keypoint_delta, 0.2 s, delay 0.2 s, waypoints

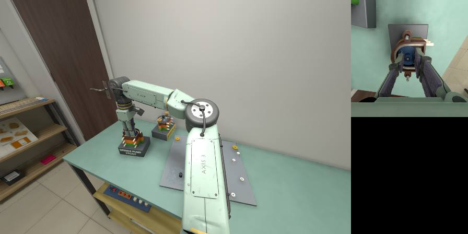R -231 387 488, 0 100 0, -16 0 -99, 23. Base. Camera 1315, 0 52 86, 100 0 0

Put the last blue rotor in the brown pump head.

R500500500503501506501501494 B499500500
